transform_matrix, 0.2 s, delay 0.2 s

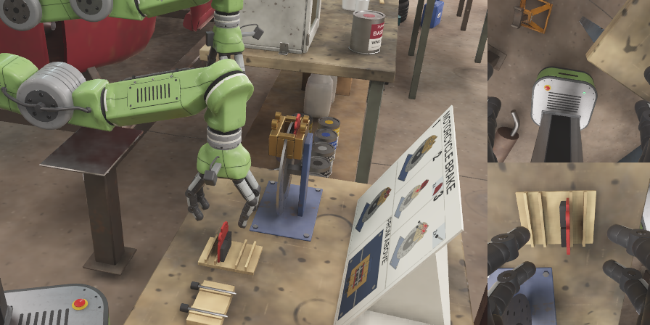R 510 -351 904, 0 0 -100, -91 41 0, 66, tips 19 -41 147, 18 41 147, -18 41 147, -18 -41 147. L 579 54 987, 0 0 -100, 15 -99 0, 126, tips 18 74 147, 18 -74 147, -18 -74 147, -18 74 147. Base. Camera 371 -1192 1520, 18 84 -51, 98 -19 3
right matrix: -0.415 -0.910 0.000 0.510 -0.910 0.415 -0.002 -0.351 0.002 -0.001 -1.000 0.904; gripper: 0.066; thumb: 0.019 -0.041 0.147; index: 0.018 0.041 0.147; middle: -0.018 0.041 0.147; ring: -0.018 -0.041 0.147
left matrix: 0.989 0.148 -0.001 0.579 0.148 -0.989 0.005 0.054 -0.001 -0.005 -1.000 0.987; gripper: 0.126; thumb: 0.018 0.074 0.147; index: 0.018 -0.074 0.147; middle: -0.018 -0.074 0.147; ring: -0.018 0.074 0.147
base: 0.000 0.000 0.000

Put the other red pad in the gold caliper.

right matrix: -0.422 -0.907 0.000 0.516 -0.907 0.422 -0.001 -0.337 0.001 0.000 -1.000 0.874; gripper: 0.031; thumb: 0.019 -0.023 0.147; index: 0.018 0.022 0.147; middle: -0.018 0.022 0.147; ring: -0.018 -0.022 0.147
left matrix: 0.989 0.148 0.000 0.579 0.148 -0.989 0.005 0.054 0.000 -0.005 -1.000 0.988
